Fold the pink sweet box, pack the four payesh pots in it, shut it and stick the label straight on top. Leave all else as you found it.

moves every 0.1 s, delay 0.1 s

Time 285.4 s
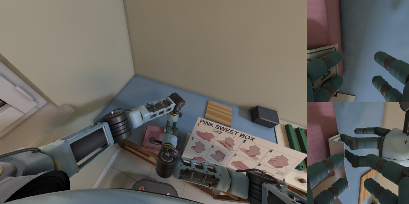C552 R525644314524556579517417553025t519475630i519516629m481516629r481478630e585608250 L529663338500600500519500598040t519528631i519472631m481472631r481528631e469588294 E509552

Rt500499501r500500501 Lm500497500
Ri500511502m500511502
Ri500512502m500512502
Ri500511502m500511502
Ri500511501m500511501
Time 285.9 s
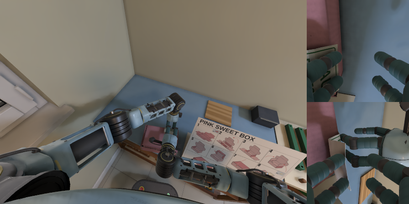C552 R525644314524556579517417553029t519476630i519522631m481521631r481479631e585608250 L529663338500600500519500598040t519528631i519472631m481472631r481528631e469588294 E509552

Ri500510500m500510500
Ri500509500m500509500
Ri500507500m500507500
Lm500497501
hold
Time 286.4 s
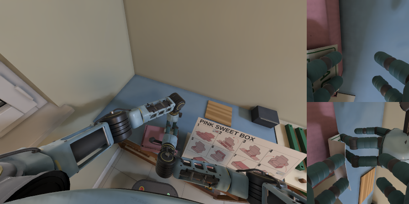C552 R525644314524556579517417553042t519476630i519535632m481534632r481479631e585608250 L529663338500600500519500598040t519528631i519472631m481472631r481528631e469588294 E509552

hold
L499496499t500493500i500506500m500504501r500494500
L496492499t500497500i500502500m500502500r500497500
L482489501t500493498i500511498m500511498r500489498
L465488503t500487496i500520494m500521493r500480494
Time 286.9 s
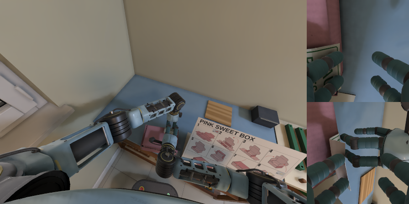C552 R525644314524556579517417553044t519476630i519537632m481536632r481480631e585608250 L529663338500600500519500598033t519524631i519475631m481473632r481525631e469588295 E509552

L452490498501500499500t500495500i500504500m500505500r500496500
L447493490503500499500t500498501i500502501m500502501r500498501
L449496478505500499500i500499502m500499502r500501502
L455500469506500499500t500493498i500511497m500511497r500489497
L469507470t500497499i500503499m500504499r500497499
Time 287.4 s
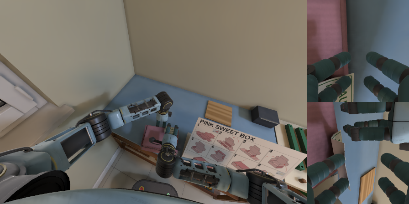C552 R525644314524556579516417553044t519476630i519537632m481536632r481480631e585608250 L512659336501600504518496598018t519518631i519484630m481483630r481516630e446594296 E509552

L483512477t500492497i500510496m500510496r500490496
L493514487t500503501i500493502m500494502r500507502
R500500500 L498513494t500504502
R499500501 L499508500i500492503m500492503r500508503
R498501502 L498506502t500502501i500491503m500491503
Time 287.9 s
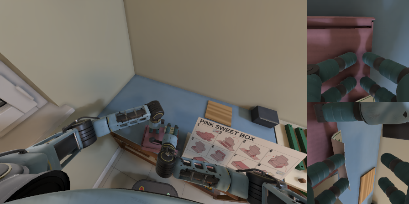C552 R525644315524556579516417553044t519476630i519537632m481536632r481480631e585608250 L504662329502600507518492598008t519515630i519490628m481490628r481513629e435598292 E509552

R496501504 L497505507500501500500i500491504m500491504
R495502507 L495505512i500490504m500490504r500504502
R492502511500501500500 L493505519500501501500i500490504m500490504
R490504515 L491506526500502501500m500492503r500501500
R488505518e485500512 L488507532i500495503m500494502
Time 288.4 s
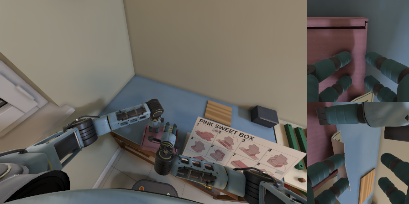C551 R523645318524556580517417553044t519476630i519537632m481536632r481480631e582609253 L504662333502600507519493598018t519517631i519482631m481483631r481517631e436597294 E509552

R486506520499501500500 L487508537501502500500i500499502m500498502
R485506522499501500500 L486509539502502500500i500503501m500502501
R485506523499502500500 L487510541502503500500i500508500m500505500
R486505526 L486510540502503500500i500510500m500506499
R486503527500502500500 L487508538502503500500i500507500m500504499
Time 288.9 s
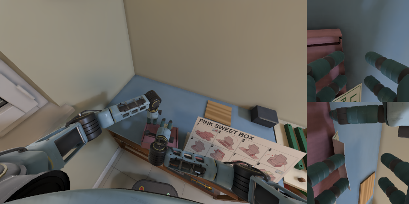C551 R519647325526556579518417553044t519476630i519537632m481536632r481480631e575609257 L501662346501600505522495597023t519517631i519477632m481479633r481517631e440593298 E509552

R487500527 L490500534502503499500i500504499
R490498524501502500500 L492497529m500502499
R492498522 L493497525502502500500i500500499
R493499520 L495498521
R495500516500501500500 L496499517501501500500
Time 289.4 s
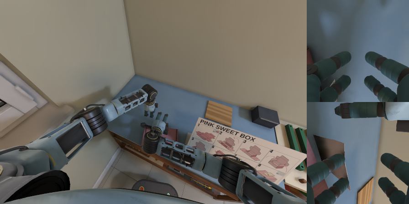C552 R514648335529556578519417552044t519476630i519537632m481536632r481480631e568608261 L497664359502600506525493596016t519517631i519484632m481483631r481517631e447589300 E509552

R496500511 L497498512
R498500505 L498492506
R499499502 L498484502
L493476501
L485471503
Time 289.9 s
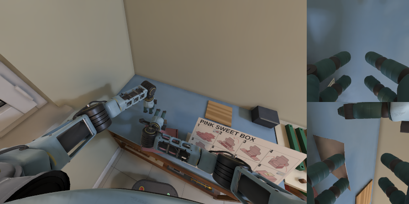C552 R513648340529556578519417552044t519476630i519537632m481536632r481480631e564607262 L496662364502600507526493596017t519517631i519483631m481483631r481517631e449586301 E509552

L471467506
L462467509
L468476507
hold
hold
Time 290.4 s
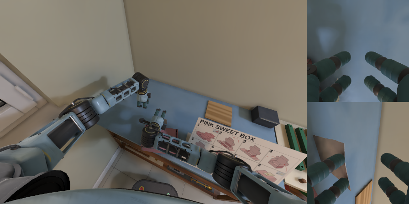C552 R513648340529556578519417552044t519476630i519537632m481536632r481480631e564607263 L485650367502600507526492596017t519517631i519483631m481483631r481517631e438584303 E509552

hold
hold
hold
hold
hold
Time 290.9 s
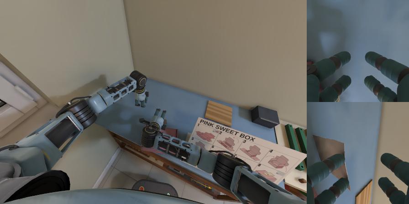C552 R513648340529556578519417552044t519476630i519537632m481536632r481480631e564607263 L484649367502600507526493596017t519517631i519483631m481483631r481517631e436584303 E509552

L501499498
hold
hold
hold
hold
R501485499e504496506
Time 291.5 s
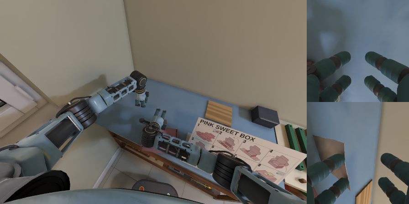C552 R513648340529556578519417552044t519476630i519537632m481536632r481480631e564607263 L484649367502600507526493596017t519517631i519483631m481483631r481517631e436584303 E509552

R501471499e507494508 L499499495
R504460502500499500500e510492510 L491500476501499500500
R507458505e511492510 L481501454502497500500
R511459510500498500500e514491511 L474502437503496500500
R514461514500497500500 L470502429503495499500
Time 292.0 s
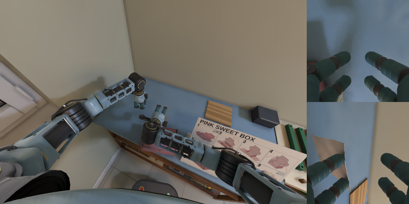C552 R513638341528556578519417553044t519476630i519537632m481536632r481480631e567605265 L481649361502600508525492596017t519517631i519483631m481483631r481517631e429586300 E509552

R517463518500496500500 L471502426502495499500
R520464520500496500500 L473503425501496499500
R521465521501496500500 L479505424501496500500
R522466520501496500500 L485507423501497500500
R521465520501496500500 L495510422
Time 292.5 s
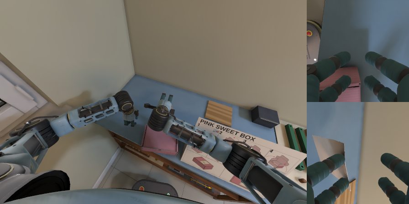C552 R520622348524556579516417554044t519476630i519537632m481536632r481480631e574600269 L470650333503599513519487597017t519517631i519483631m481483631r481517631e405588285 E509552

R520467519500495500500e517484510 L504512423500498500500
R515476513 L516515425
L527517429
R504495502 L540519438
R501498500501500500500 L551521448
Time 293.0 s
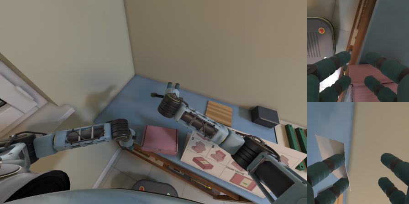C552 R527612355520556580514417555044t519476630i519537632m481537632r481480631e580595273 L471655306502599515516485598017t519517631i519483631m481483631r481517631e398591274 E509552

L560522459
L564523468
L561520479
L554517488
L549514495
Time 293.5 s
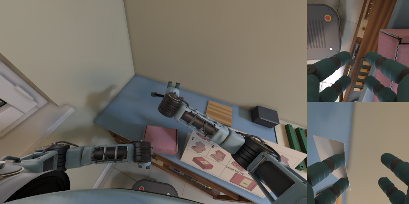C552 R527611356520556580514417554044t519476630i519537632m481537632r481480631e580595273 L494665286501599514516486598017t519517631i519483631m481483631r481517631e418606272 E509552

L543513500
L531509506
L517504511
L507501514
L501499515
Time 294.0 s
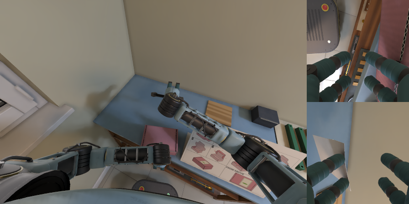C552 R527611356520556580514417554044t519476630i519537632m481537632r481480631e580595273 L510670287501599514516486598017t519517631i519483631m481483631r481517631e433610274 E509552

L499500518
L498500522500501500500
L498500527r500501501
L497500530
L497500533r500502501
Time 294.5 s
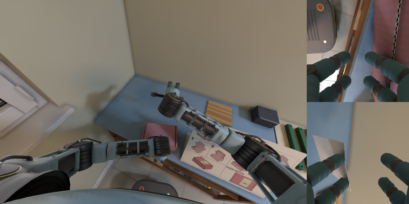C552 R527611356520556581514417554044t519476630i519537632m481537632r481480631e580595273 L511670294502599514517486598017t519516631i519483631m481483631r481516630e434609277 E509552

L497499535500501500500
L498499535
L498499534
L498499531
L498499528
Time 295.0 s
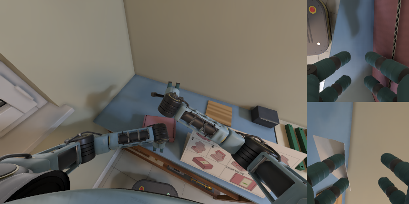C552 R527611356520556581514417554044t519476630i519537632m481537632r481480631e580595273 L510670309502599513518487597017t519516631i519483631m481483631r481516631e435606282 E509552

L498500522t500501501
L495499517
L478495506r500502501
L459489498
L444484499r500501500
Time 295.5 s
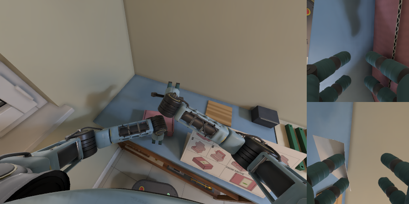C552 R527611356520556581514417554044t519476630i519537632m481537632r481480631e580595273 L507670318502599513518486597018t519517632i519483631m481483631r481517631e435604285 E509552

L438480505r500499500
L439476514t500499499r500499499
L444474524499501500500
L458472537498501501500
R501501499 L473471548497500501500
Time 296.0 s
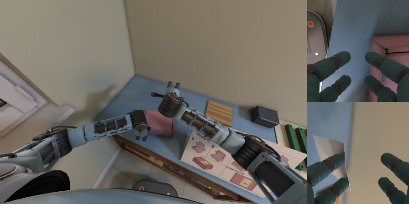C552 R527611356520556581513417554044t519476630i519537632m481537632r481480631e580595273 L487663321503599514518486597017t519517631i519483631m481483631r481517631e414597283 E509552

R495510497 L489471556496500501500
R489519494 L501471559496500501500
R484527492 L507472561496500501500
R482530491 L509473558496500501500
R481530491 L507480541
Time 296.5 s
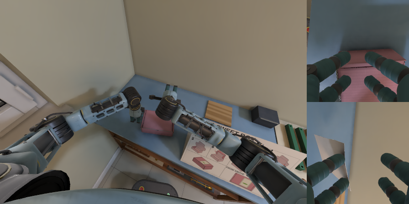C552 R524616355520556580513417554044t519476630i519537632m481537632r481480631e578597271 L479651344502600508519492598017t519516631i519483631m481483631r481517631e418590292 E509552

R482529491
R487520493 L502495507
hold
hold
hold
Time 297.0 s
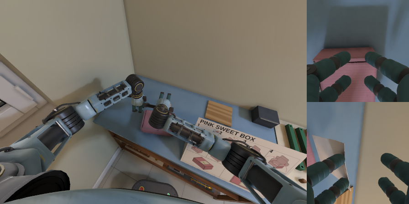C552 R518626352520556581513417554044t519476630i519537632m481537632r481480631e573601269 L480646355501600505519494598017t519516631i519483631m481483631r481517631e425587298 E509552

hold
hold
hold
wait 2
R501499499
hold
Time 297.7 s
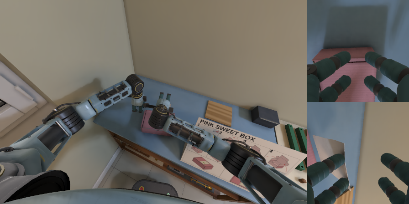C552 R518627352520556580513417554044t519476630i519537632m481537632r481480631e573601269 L480646355501600506519494598017t519516631i519483631m481483631r481517631e425587298 E509552

hold
R499505495500499500500
R498512492500498500500e504501498
R498518489
R498520487
R498519481
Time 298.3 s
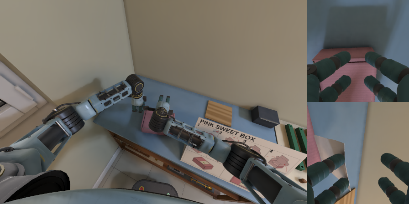C552 R517630350519556581513417554044t519476630i519537632m481537632r481480631e574601269 L480646355501600506519494598017t519516631i519483631m481483631r481517631e425587298 E509552

R496519475
R496519470
R496521468
R496523469
R496525472
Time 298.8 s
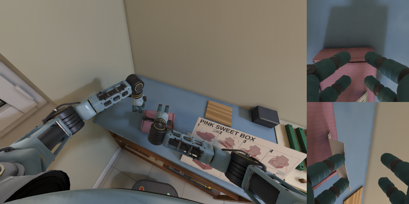C552 R515639340519556581513417554044t519476630i519537632m481537632r481480631e574605263 L480646355501600506519494598017t519516631i519483631m481483631r481517631e425587298 E509552

R496528475e500506489
R497528479e499505490
R498528484
R499527488
R499523491
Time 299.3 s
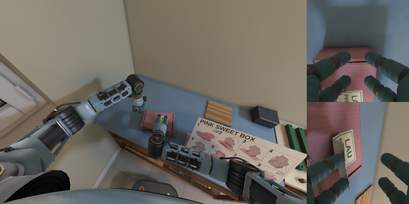C552 R514650331519556581512417554044t519476630i519537632m481537632r481480631e574608258 L480646355501600506519494598017t519516631i519483631m481483631r481517631e425587298 E509552

R499518493
R500511496
R500506498
hold
hold
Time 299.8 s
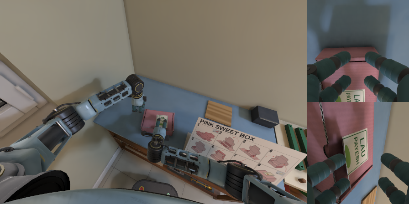C552 R513656329519556581512417554043t519477630i519537632m481537632r481481630e572609256 L480646355501600506519494598017t519516631i519483631m481483631r481517631e425587299 E509552

hold
L515510497498499493500
L531521495496499487500
L543529493495499482500
L544531493495499481500
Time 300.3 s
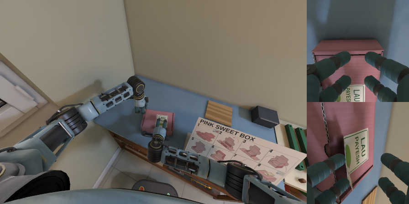C552 R514656329519556581512417555044t519477630i519537632m481537632r481480630e572609256 L484649354507600504518495598017t519516631i519483631m481483631r481517631e427588298 E509552

L533530494497499486500
L518529496498499492500
R501498502 L507525497
R502495504 L502520498
R502493507 L501513499
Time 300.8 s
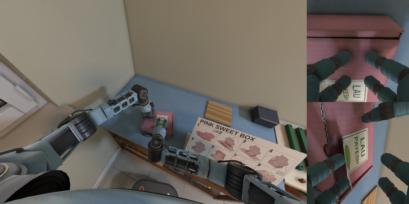C552 R513656330519556581513417554044t519477630i519537632m481537632r481480630e572609256 L497661353524597499516498599017t519516631i519483631m481483631r481517631e435593296 E509552

R502492508 L500511499
R502490509 Lt500501501
R502489510 Li500500501
R502487509
R502488508
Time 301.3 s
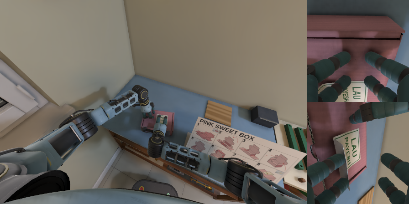C551 R514652334519556581513417554044t519476630i519537632m481537632r481480631e573609259 L497662354523597500516497599017t519516630i519483630m481483631r481517631e436593297 E509552

R502491505
hold
Lt500502502
Li500501502
hold
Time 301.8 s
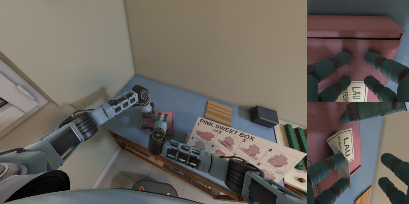C551 R515649335519556581513417554044t519476630i519537632m481537632r481480631e573608260 L497662354523597500515497599017t519516631i519483630m481483631r481517631e436593298 E509552

hold
hold
hold
R499501503 Lt500503501
R499502504
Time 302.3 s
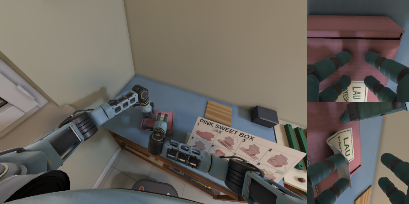C551 R515649335519556581513417554044t519476630i519537632m481537632r481480631e573608260 L497662354523597500515497599016t519516631i519483631m481483631r481517631e436593298 E509552

hold
hold
hold
R501495505 L500508500
R501490507e503496507 L500505500t500503502
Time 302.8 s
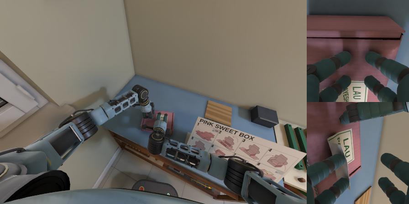C551 R514650336519556581512417554044t519476630i519537632m481537632r481480631e573608261 L497662354523597500515497599017t519517631i519484631m481483631r481517631e436593298 E509552

R502485510
R502483511
R502482512
R502481512
R502479513t500502500 Lt500504501
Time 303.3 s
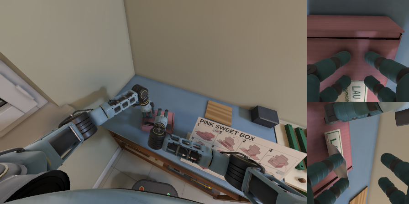C551 R515643339519556581512417555048t519473631i519537632m481537632r481480631e574606263 L497661353523597499515497599016t519516631i519483632m481483631r481517631e435593297 E509552

R502479513
R503480514
R503481514 Lt500504501
R503481514
R502482513 L500504500i500500499
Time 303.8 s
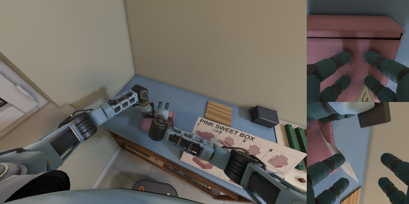C551 R516635345519556581513417554045t519476631i519537632m481537632r481480631e574604266 L497661353523597499516497599016t519516631i519484632m481483631r481517631e435593297 E509552

R501485515500501500500 L498497500
R501488516e496492511 L493487501501500500500
R500494516500502500500 L478476504502500505500
R499497514500502500500 L464467505503500512500t500499499
R499501510 L453463506505500517500t500497499
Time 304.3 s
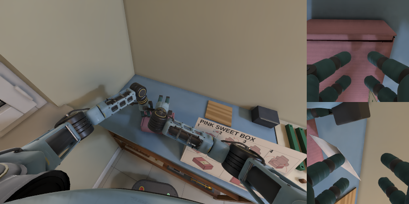C552 R516630350520556580513417555045t519476631i519537632m481537632r481480631e572601268 L492657353521598500516496599020t519520632i519484631m481483631r481517631e432592295 E509552

R500504507 L452464506505500519500
R500504504500501501500 L465474505503500515500
L481485503
R501501500
hold
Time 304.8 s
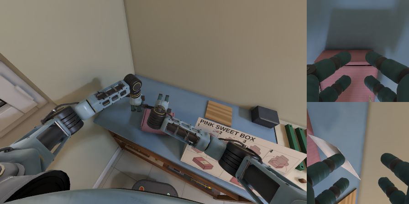C552 R516631354521556580515417555045t519476631i519537632m481537632r481480631e570601270 L478646356502600505516495598017t519517631i519484631m481483631r481517631e424587298 E509552

hold
hold
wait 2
R501499497
hold
R501498497
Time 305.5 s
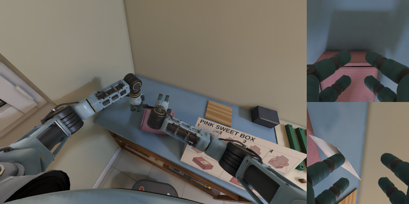C552 R516631353521557580515418555045t519476631i519537632m481537632r481480631e570601270 L477646356501600505517495599017t519517631i519484631m481483631r481517631e424587298 E509552

hold
R501499498
hold
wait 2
R500499498501503500500
R500499497501507502500
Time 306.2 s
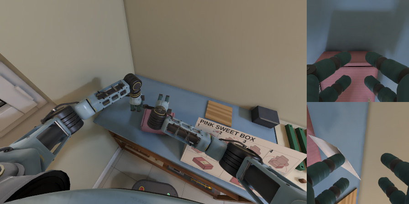C552 R516631353521556580515417555045t519476631i519537632m481537632r481480631e571601270 L477646356501600505517495598017t519517631i519484631m481483631r481517631e424587298 E509552

R500499496502512503500
R500499495502517505500
R499501494502520505500
R499502493502522506500
R499503494502520505500
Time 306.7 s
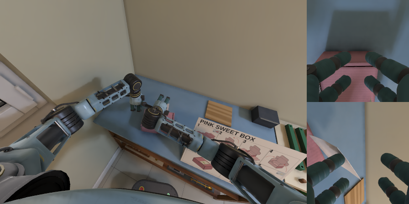C552 R516631352534556576530417548045t519476631i519537632m481537632r481480631e564602269 L477646356501600505517495598017t519517631i519484631m481483631r481517631e424587298 E509552

R500503495502516505500
R500502496501511503500
hold
hold
hold
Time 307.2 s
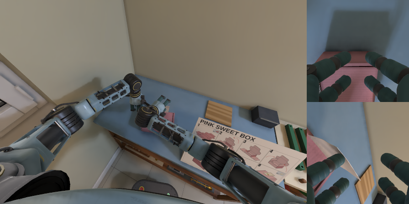C552 R516632350545557569542418540045t519476631i519537632m481537632r481480631e556602269 L478646356501600505517495598017t519517631i519484631m481483631r481517631e424587298 E509552

hold
R501503499500499500500 L499499499
R501506500 L497499500
R501508500 L495499500
R500508499e501499501 L495500500
R500507495501499500500 L497500501
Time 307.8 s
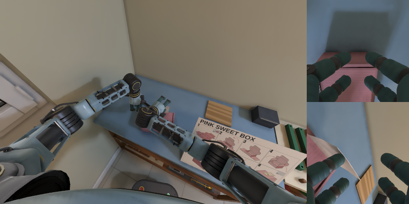C552 R516634350544557569542418540045t519476631i519537632m481537632r481480631e556602269 L477646356501600505517495599017t519517631i519484631m481483631r481517631e424586298 E509552

R500507490502499500500 L499499503
R499508484503500500500 L503499505
R498509479504500500500 L506499506
R497513476504500499500 L509499506
R497519473505500499500 L514500505
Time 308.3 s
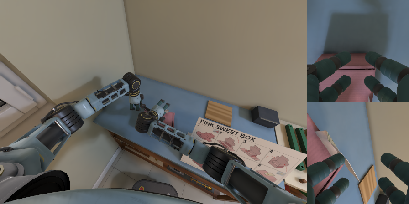C552 R516637346544555571541417538045t519476631i519537632m481537632r481480631e557604267 L476646358501600505517495598017t519517631i519484631m481483631r481517631e425586299 E509552

R496523474506500499500 L528504503
R497526475506500499500 L543508501
R498527478506500499500 L555512498
R499527481506500499500 L560514496
R498525484506500500500 L560517492
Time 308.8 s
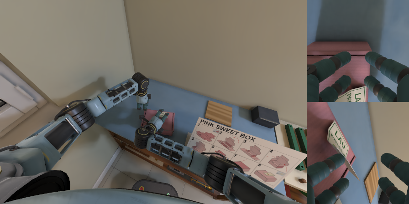C552 R514646337545548575540414532045t519476631i519537632m481537632r481480631e557608261 L489649360501600504517496599017t519517631i519484631m481483631r481517631e437586301 E509552

R498522487506500500500e494502494 L559518489
R499515491 L556522485
L551525484
L535523487
L519518491
